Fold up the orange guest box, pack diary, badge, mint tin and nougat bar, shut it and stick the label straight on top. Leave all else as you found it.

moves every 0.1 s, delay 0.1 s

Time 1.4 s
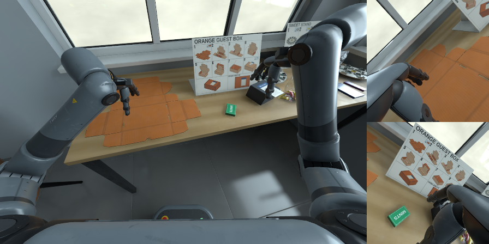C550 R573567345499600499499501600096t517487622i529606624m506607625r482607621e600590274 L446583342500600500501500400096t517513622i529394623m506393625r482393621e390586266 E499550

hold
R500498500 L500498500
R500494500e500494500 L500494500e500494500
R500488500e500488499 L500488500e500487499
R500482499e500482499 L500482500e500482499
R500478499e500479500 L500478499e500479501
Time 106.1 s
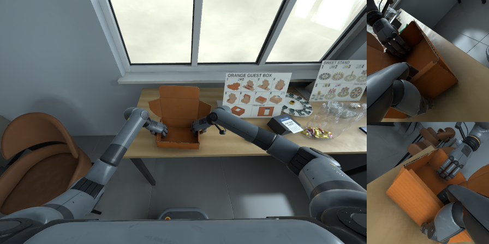C550 R522658354500599514400500500004t516538622i525559624m506558623r486558620e595591280 L461659352493599512400493499008t514455622i526431623m506430624r485427621e420612265 E499550

R497502503500499500500 Li501486502m500504500r500504500
L498509503t500496499i501486502r500504500
Li501486502m500504499r500504500
Rt502518493i499489496m500493497 L497508502501500501500t503505501i501493502m500501500r500500499
R498502501502500500500t501514495i500491497m500494497r500500501 L498505504503500497500t503506502i500500502m500499500r500499500
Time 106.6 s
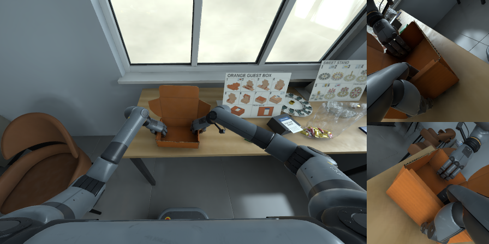C550 R522658355500599514400500499004t517538622i525558624m506558623r486557620e594591280 L461659353493599512400493499008t514455622i526429623m506432624r485431621e420612265 E499550

R498502502505499500500t501511497i500493498m500495498r500501501 L499501505506500495500i500501501
R499502500509499500500t500509498i500493498 L499501504512500496500t501504501i500502501
R500502498514500500500t500508498i500494498m500496498r500499500 L498501500516499499500i500504500
R501502496519500500500t501508498i500495498 L498501497519500501500i500504500
R501502496522500500500t501508497m500497498 L499501497522500501500i500505500e499511465
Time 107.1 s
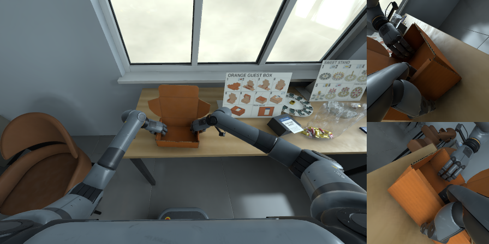C550 R521658355500594534400500499005t516537623i525558624m506558623r486558621e599593273 L462658353499594534400500498014t517462624i525433625m506431624r485430621e419616254 E499550

R501501497521500500500t501507498i500496499 L498501497522500501500t500501500i500505500
R501501497519500501500i500496499m500497499r500499500 L498502498520500501500i500504500
R501502497516500501500i500496499 L499504499516501501500t500499500i500501500r500501500
R501504497513500500500i500495499 L498505499513501502500t500495498i500502499m500502499
R501507498509499499500 L498508499509500502500t501491497i500503498m500503499r500502499
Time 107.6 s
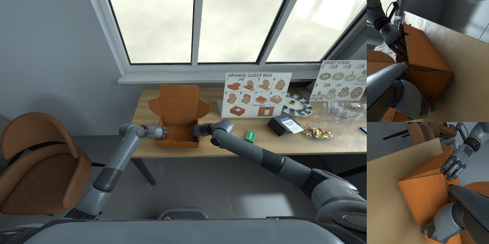C550 R521658355499580560400499499005t517536623i525559624m506558624r487557621e601600261 L462658354499579561400500498012t517462624i525437625m506431624r485430621e419619240 E499550

R502511499505499499500r500499499 L498512499505500501500t501491496i500504498
R502513500r500498499 L498513500t501492498
R502514500t501510497m500499500r500499500 L498514500
Lt501493498
hold
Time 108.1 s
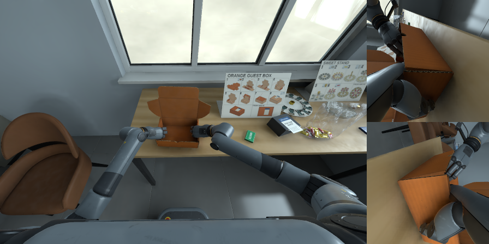C550 R521658355499578563400500499006t517535623i524558624m506557624r487556621e601600261 L462658354497577564400499496007t517460623i525438624m506434624r486432620e420620240 E499550

R503512500504499500500
Rr500499499
R503512499
R502512499 L497512499
hold
R500502502500500500500 L500502502500500500500
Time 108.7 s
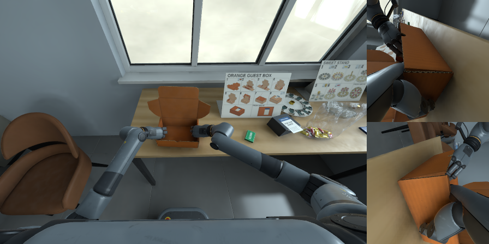C550 R521658355499578562400500500006t517536623i524558624m506557624r487556620e601600261 L462658354496578562400499496007t517460623i525438624m506434624r486432620e420620240 E499550

hold
hold
hold
hold
hold
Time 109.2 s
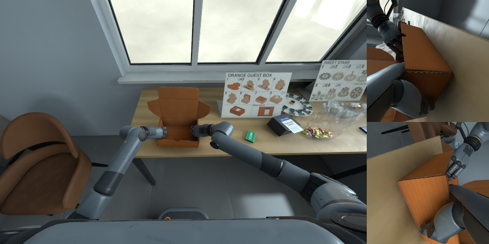C550 R521658355500579562400500500006t517535623i524558624m506557624r487556620e601600261 L462658354496578562400499495007t517460623i525438624m506434624r486432620e420620240 E499550

hold
R500500501500500500500 L500500501500500500500
hold
L500501501
hold
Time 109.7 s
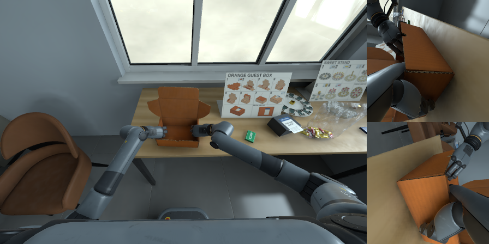C550 R521658355500579561400500500006t517536623i524558624m506558624r487556620e601600261 L462658354496578562400499495007t517460623i525438624m506434624r486432620e420620240 E499550

hold
R500500500500500500500 L500500500500500500500
hold
hold
hold
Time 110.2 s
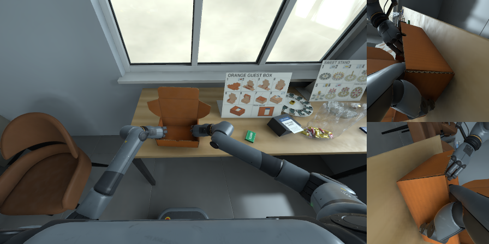C550 R521658355500579561400500500006t517536623i524558624m506558624r487556620e601600261 L462658354495579562400499494007t517460623i525438624m506434624r486432620e420620240 E499550

Rt501508498r500499500 Lt501494498
Rt500503499i500499500m500499500r500499500 Lt500498499i500501500
Rt500499500i500501500m500501500r500501500 Lt500501500i500499500
Rt500499500i500501500 Lt500501500i500499500m500499500r500499500
Rt500498500i500502500m500502500r500502500 Lt500502500i500498500m500497500r500497500
Rt500498500i500503500m500503500r500503500 Lt500502500i500497500m500496500r500496500
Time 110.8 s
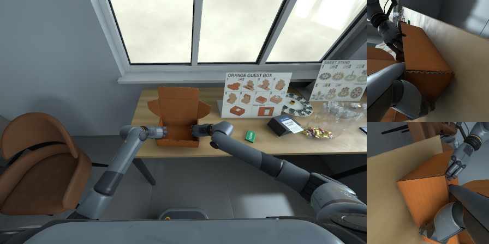C550 R521658355500579561400500500009t517533624i525560625m506559624r486558620e601600261 L462658354496579562400499494010t517462623i525437624m506433624r485431620e420620240 E499550

Rt500495500i500505500m500505500r499506500 Lt500505500i500495500m500495500r500495500
Rt500490500i501510500m500510500r499510500 Lt500516501i501489501m500490501r499490500
Rt500487500i501513500m500514501r499513500 Lt500520501i501486501m500487501r499487501
Rr499511500 Lt500517501i501489501m500490501r499491501
Rr499508500 Lt500510500i500496500m500496500r500497500
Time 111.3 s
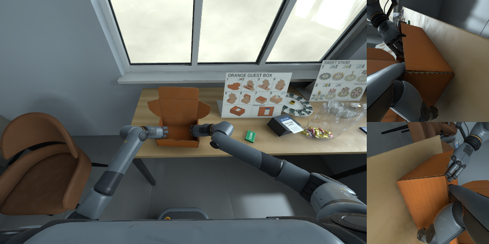C550 R521658355500579561400500500035t517521624i526573625m506573625r485571621e601600261 L462658354496579562400499495043t517480624i526422625m506419625r484417621e420620240 E499550

Rm500502500 Lm500501500r500502500
Ri500501500 Lm500504500r500504500
Lm500503500r500504500
hold
hold
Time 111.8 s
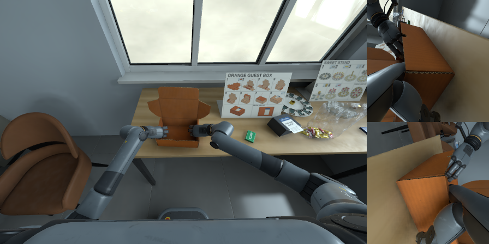C550 R521658355500579561400500500040t517519624i526575625m506575625r485575621e601600261 L462658354496579562400499494046t516484624i526422625m506422625r485422621e420620240 E499550

hold
hold
R501500499
hold
R500500499
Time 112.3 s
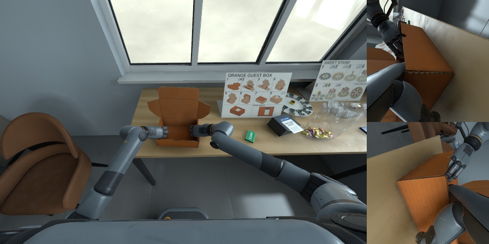C550 R521658354500579561400500500040t517519624i526575625m506575625r485575621e601600261 L462658354496579562400499494046t516484624i526422625m506422625r485422621e420620240 E499550

hold
hold
R501496494501501500500 L498495497501503500500
R502490488502502500500 L496486493503506499500
R499476482502504500500 L493471488504509496500
R495463480500505499500 L490459484503510493500
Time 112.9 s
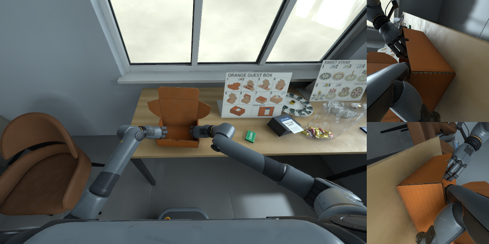C550 R521652350502578563400500503040t517519624i526575625m506575625r485575621e603601255 L460651351503576565400501502046t516484624i526422625m506422625r485422621e415618237 E499550

R486462483492504498500 L486460481499508488500e482493490
R476469488485503497500 L482468483494504483500
R464481499485503496500 L480480495486497480500
R457494510487503496500 L480489507478491480500
R460509517486503495500 L479494514474488480500
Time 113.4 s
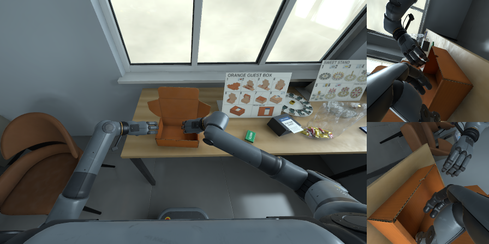C550 R507639346511589545401507509040t517519624i526575625m506575625r485575621e594601268 L452636345527582551405532499046t516484624i526422625m506422625r485422621e409615237 E499550

R467520520485503494500 L479495515473487481500
R476531520486503494500 L480496514474487481500
R485537518487502494500 L480496513474486481500
R494534514490501497500 L479497513474486481500
R499526510493501500500 L479497513474487481500
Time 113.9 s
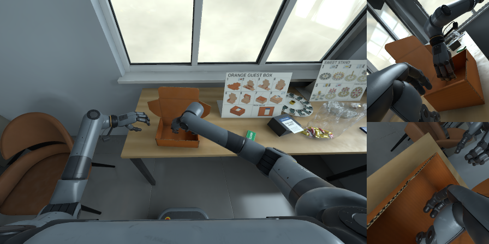C550 R496655355522595520403521510040t517519624i526575625m506575625r485575621e574600284 L442634352550585517427552455046t516484624i526422625m506422625r485422621e409613248 E499550

R501519505496500501500 L479497513474487481500
R501513502498500501500 L479498513474486481500
R503516501498500499500 L479499514474486481500
R505519501497500499500i500505502 L481500517474486481500
R506518502492500498500i501508503 L490502528474487481500
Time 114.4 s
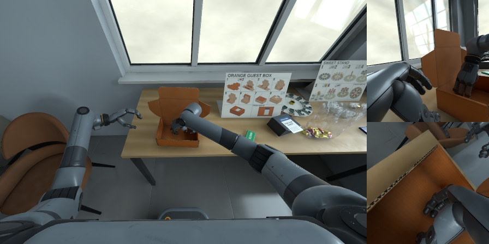C550 R495660357519597514402518508035t517519624i525567622m506574625r485575621e570599287 L431632361579560494465537414046t516484624i526422625m506422625r485422621e408609259 E499550

R508517503488500498500i501511503 L499504539474487482500
R508516503487500498500i501513503m500501500 L507505549474487482500
R508516502488501498500i501516503m500502501 L510506552475487483500
R507515501492501497500i501517503 L510505544480489486500
Ri502518503 L508504532485492491500
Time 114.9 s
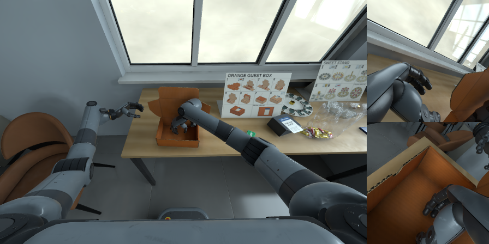C550 R495659358518598497402518505037t517519624i525568624m506575623r485575621e563595292 L434632381595530492490505401046t516484624i526422625m506422625r485422621e414597281 E499550

Ri502519502 L505503518492495496500
Ri502519502m500500503 L501502508
R506516499i502520502
Ri502521501 L499502503500500500500
Ri502521501
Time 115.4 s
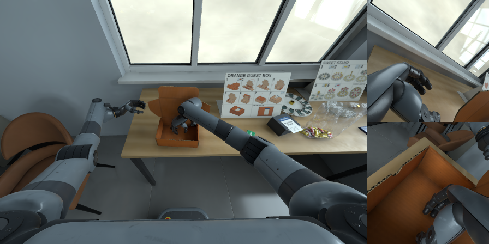C550 R495659358518598497402518505038t517519624i526571625m506576624r485575621e563595292 L435632386596526494494498400046t516484624i526422625m506422625r485422621e416594286 E499550

Ri502522500
Ri502522500m500499502
Ri502522500
R505516499i502521500 L503500507
R505514500i502521500 L510497514498501500500
R505513500 L516496517
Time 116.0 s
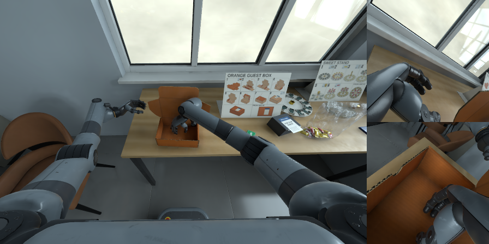C550 R495659358518598497402518505041t517519624i526575625m506576625r485575621e563595292 L436632387596526494494498400046t516484624i526422625m506422625r485422621e417591289 E499550

Rm500498502 L519498515
Rm500499501 L519501510
Ri501516500 L519502505
Ri501514500 L520503500
Ri501513500 L520502497
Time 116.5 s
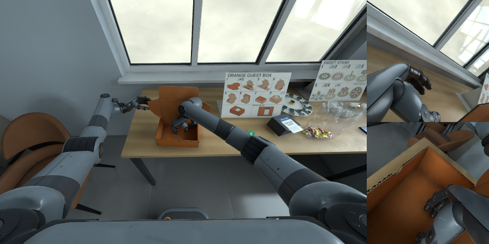C550 R495659358518598497402518505042t517519624i526579625m506575626r485575621e563595292 L448630391596526493494497400046t516484624i526422625m506422625r485422621e421594288 E499550

Rm500500499 L516502489
Ri501512500 L509501476
R503514499499500497500i501511500 L508501469
L511501471t501501500
Ri501510501 L517501478t501504500e499517471
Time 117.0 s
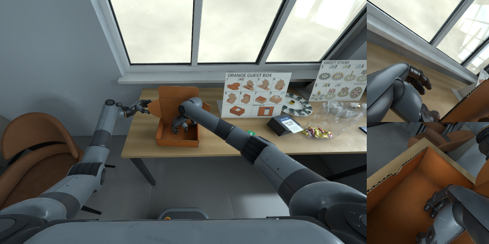C550 R496659358518598496402518504041t517519624i526578624m506575625r485575621e563595292 L454630380596526493494497400042t517480623i526422625m506422625r485422621e421610269 E499550

Ri501509501 L522501486t500506500
L525501494t500508500
Ri501508501 L528502500
L527502505t501506501
L525502510
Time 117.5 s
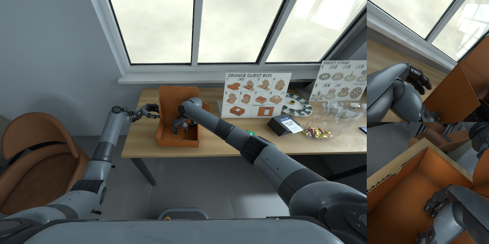C550 R495659358518598496402518505041t517519624i526577624m506575625r485575621e563595292 L467630374596526493494497400048t516487623i526422625m506422625r485422621e424614264 E499550

Ri501507502 L521501510
L518502508t501499500
L512502505
Ri501507501 Lt501496500
L501502503
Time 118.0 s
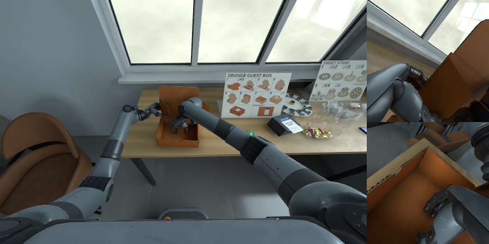C550 R495659358518598496402518505040t517519624i526576625m506575625r485575621e563595292 L475630376596526493493497400050t517489624i526422625m506422625r485422621e427614266 E499550

Lt500496500
Ri501506501 Lt500495500
Ri501506500 Lt500499500i500505500m500505500r500505500
hold
Lt500501500i500505500m500505500r500505500
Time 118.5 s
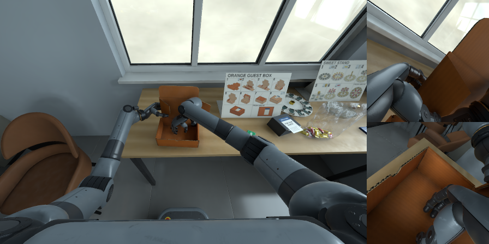C550 R495659358518598496402518505040t517519624i526576625m506575625r485575621e563595292 L475630376596526493493497400045t517487624i526425625m506425625r485425621e427614266 E499550

Ri500505501 Li500505500m500505500r500505500
Rm500501500 Li500505500m500505500r500505500
Li500505500m500505500r500505500
Ri500504501 Li500505500m500505500r500505500
Li500505500m500505500r500505500
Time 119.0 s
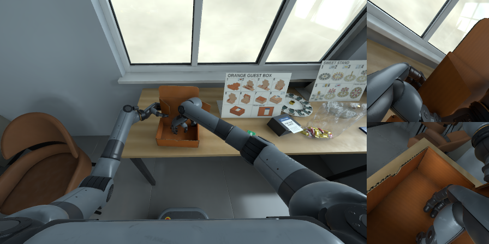C550 R495659358518598496402518505040t517519624i526576625m506575625r485575621e563595292 L475630376596526493494497400040t517488624i525432625m506432625r485432621e427614266 E499550

Li500505500m500505500r500505500
Li500505500m500505500r500505500
Ri500504501 Li500505500m500505500r500505500
Li500505500m500505500r500505500
Ri500503501 Lt500495500i500501500m500500499r500506500
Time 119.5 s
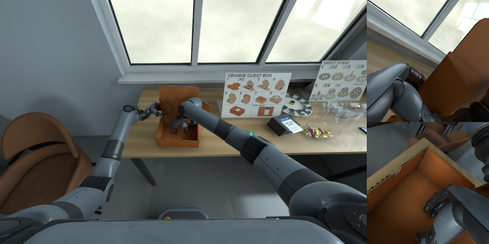C550 R495659358518598496402518505040t517519624i526576625m506575625r485575621e563595292 L475630376596526493494497400033t517488624i525439625m506439625r486439621e427614266 E499550

Lt500489499i500502499m500500499
L501501502
Lt500489499i500504499m500502500r500503500
Lt501491499i500504499m500503500r500502499
Ri500503501 Lt501492499i500505499m500504500
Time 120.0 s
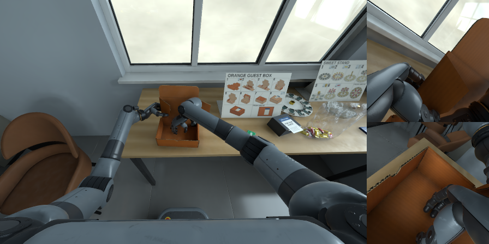C550 R495659358518598496402518505040t517519624i526576625m506575625r485575621e563595292 L475630376596526493494497400021t517479623i524443624m506441624r487444621e427614266 E499550

Lt501491499i500506499m500504500r500503499
Lt500491499i499506499m500504500r500502499
Lt500491498i499507498m500504499
Ri500502501 Lt500490498i499508498m500505499r500502499
Lt501490498i499509497m500505498
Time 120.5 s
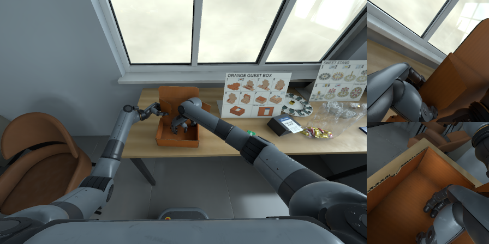C550 R495659358518598496402518505040t517519624i526576625m506575625r485575621e563595292 L475630376596526493494497400010t517472622i524446624m506446624r487446620e427614266 E499550

R500501502500500500500 Lt501491498i499510497m500506498r500500501
Lt501491498i499511496m500506498
Lt501490497i499511496m500506498r500500501
Ri500501500 Lt501487497i499511496r500502499
Ri500500499 Lt501486496i499512496m500506498
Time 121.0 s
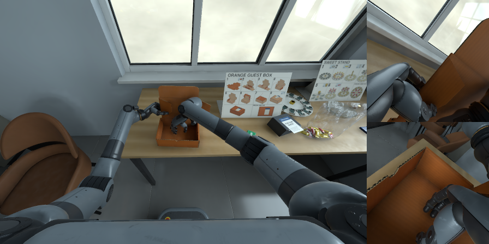C550 R494659358517598496402517504041t517519624i526576625m506575625r485575621e563595291 L475630376596526493494497400004t517470622i524449624m506449624r487446621e427614265 E499550

R500500500500500500500 Lr500502499
Ri500499500
Ri500499500
hold
Rt500497500i500502500m500503500r500503500 Lt501489497i499509496m500504498
Lt500496499i500503499m500501499
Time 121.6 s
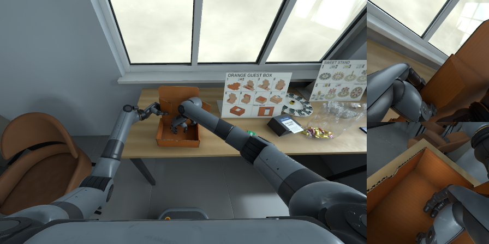C550 R494659358517598496402517505041t517518624i526576625m506576625r485576621e563595291 L475630376596526493494497400004t517470623i524450625m506450624r487449620e427614265 E499550

Lt500501500i500499500m500499500r500499500
Lt500501500i500498500m500498500r500498500
Lt500502500i500498500m500498500r500497500
Lt500502500i500498500m500498500r500497500
Lt500505500i501493500m500493500r499492500
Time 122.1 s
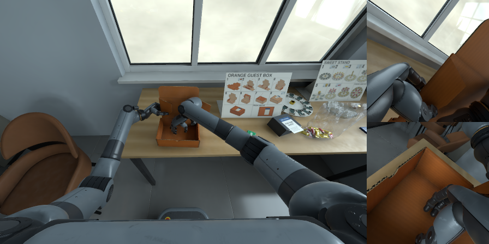C550 R495659358517598496402517505045t517516624i526578625m506578625r485578621e563595291 L475630376596526493494497400010t517474623i524447625m506447624r487446620e427614265 E499550

Lt500511500i502481499m500484500r499488501
Lt500517500i502476499m500479500r498483501
Lt500516499i502482499m500486500r499488501
Lt500512499i501493500m500491500r499490500
hold
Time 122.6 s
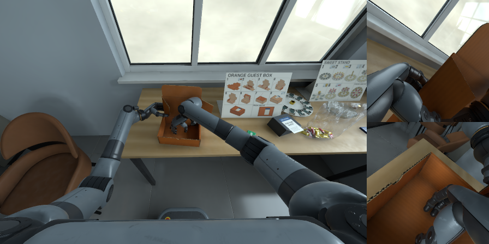C550 R495659358517598496402517505045t517516624i526578625m506578625r485578621e563595291 L475630376596526493494497400051t517492623i526424624m506427624r485428621e427614265 E499550

Lt500500501
Lt500495501
Lt500494501
Lt500494500
Lt500495500
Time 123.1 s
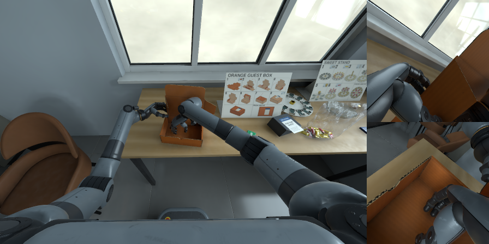C550 R495659358517598496402517505045t517516624i526578625m506578625r485578621e563595291 L475630376596526493494497400049t517490623i526425624m506425624r485425621e427614265 E499550

Lt500494500
Lt500494500
Lt500498500
Lt501492500i500504500m500503500r500505500
Lt501485498i499508499m500505499
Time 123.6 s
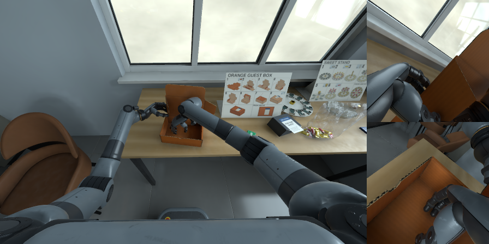C550 R494659358517598496402517505045t517516624i526578625m506578625r485578621e563595291 L475630376596526493494497400043t517485624i526426624m506425625r485426621e427614265 E499550

Lt501481497i499510499m500506499r500502500
L499500499t501484498i499507499m500504499r500502500
R500500500 L497500499t502486498m500504499
L492500499t503491499i500505500r500501500
L487500499t502494500i500503500m500502500
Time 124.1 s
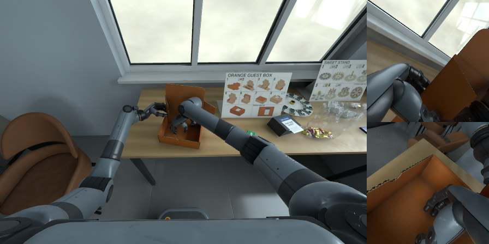C550 R494659358517598496402517505045t517516624i526578625m506578625r485578621e563595291 L474630376596526493494497400039t516483624i526427625m506427624r485427621e427614265 E499550

L480500499t502496500i500502500
L476499499t502497499m500501500
L472499499t501497500i500501500
L468500499t501498500
L464500499i500501500
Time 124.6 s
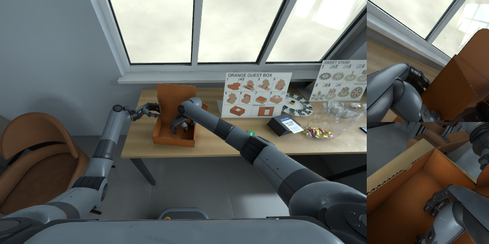C550 R494659358517598496402517505045t517516624i526578625m506578625r485578621e563595291 L460630375596526493494497400041t516484624i526427625m506427625r485427621e421612265 E499550

R501501500501500499500 L464499497502501501500
R505505498508501496500 L473500491513503506500t501498500i500501500
R509506495517501495500 L484501484525505511500
R509493489520501496500 L489502481530506513500t500499499i500498499m500497500r500497500
R507476484520500498500 L491502481530507514500m500497500
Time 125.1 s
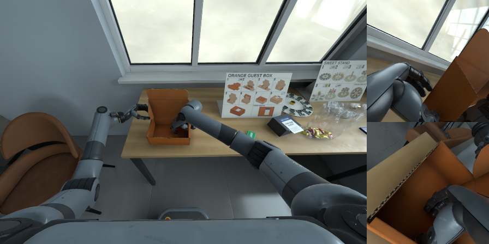C550 R497656355522596519403520510045t517516624i526578625m506578625r485578621e572599286 L446631369590543499484532407039t517482624i526426625m506426624r485426621e417612262 E499550

R505459482518499504500 L492502482530507514500t500499500i500498500
R510456479515497509500 L490502481531507513500
R521464479511496512500 L489502480531507513500
R532476482508495514500 L490502480531507513500
R544489485506495516500 L491503481530507513500
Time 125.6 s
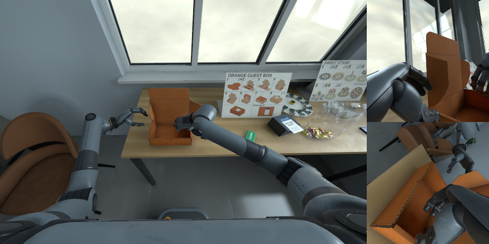C550 R505638347504591541400500508045t517516624i526578625m506578625r485578621e594600270 L441633360579559517463568437040t517481624i526425625m506425624r485425621e417615254 E499550

R552498488504496517500 L491503480529507514500
R554501489503496518500 L497502476523505516500
R552501490501497518500e537472464 L505503470513502518500
R542499495494503518500 L517502463500498521500
R531497502487509519500 L527501460491494523500
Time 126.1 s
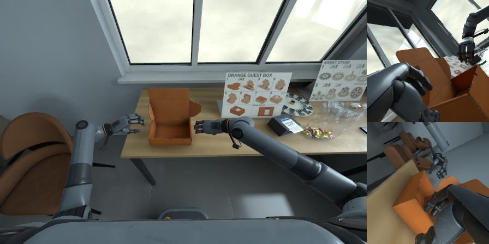C550 R532637341470586540407464508046t517516624i526578625m506578625r485578621e615589249 L442635343554578532434563460040t517481624i526425625m506425624r485425621e416619237 E499550

R522496507481512519500 L536499466491494522500
R517497509477514519500 L542498475496495521500
R515498510476515519500 L549498488502498521500
R516498510476515520500 L554498499507501520500
R516498509476515520500 L554498505508504520500e516507516
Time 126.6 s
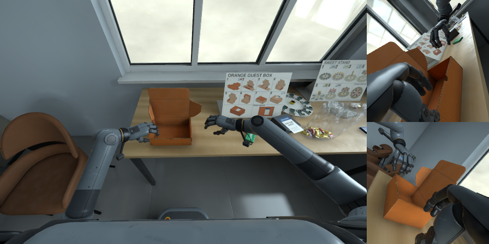C550 R539635345448584517429447546046t517516624i526578625m506578625r485578621e614592246 L464635334522592534418536455040t517481624i526425625m506425624r485425621e418619224 E499550

R516498508476515519500 L553499509506507522500e517507530
R515498508476514519500 L549501517502512524500e512502552
R515499508476514519500 L543505525498517526500e510494571
R514500508476515519500 L534512530495519525500e511486574
R514499508477515519500 L524521532493518522500e514481566
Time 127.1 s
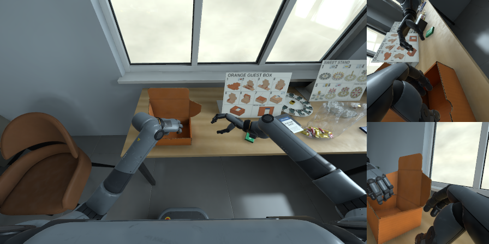C550 R547634349420560500470461587046t517516624i526578625m506578625r485578621e613593245 L489639346485593533402491482040t517481624i526425625m506425624r485425621e426618254 E499550

R515498507477515519500 L514530531492515518500
R515499506476514519500 L507536529491512513500
R513499506477514519500e505493499 L503534522491507507500
R511499510479514517500 L501527513492503502500
R507499522485510512500 L500519505495501499500
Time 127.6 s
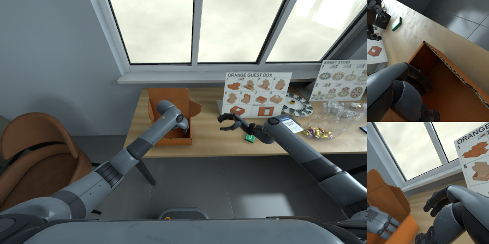C550 R554632354405530504503497600046t517516624i526578625m506578625r485578621e615591244 L492656358473594522404472501040t517481624i526425625m506425624r485425621e435609276 E499550

R501500534491505507500 L499513502497500499500
R496501545496502503500 L499511501497499500500
R494502550 L498514501495499500500
R494502543500501500500 L497513502492500501500e503492511
R496502532 L496512503489500502500i500496501e503485519
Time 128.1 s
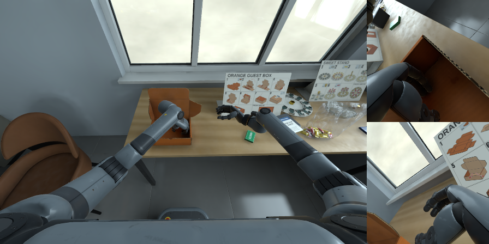C550 R552632375403525505506502600046t517516624i526578625m506578625r485578621e605594265 L493658359475596515403474503037t517481624i526428624m506427624r485425621e437606280 E499550

R498502517 L496511503487499503500e508483520
R499501507 L496510503487499503500i500495502m500497501e510483519
L496509501492500503500i500494502m500497501e506490511
Lm500496501e502497503
Li501493501
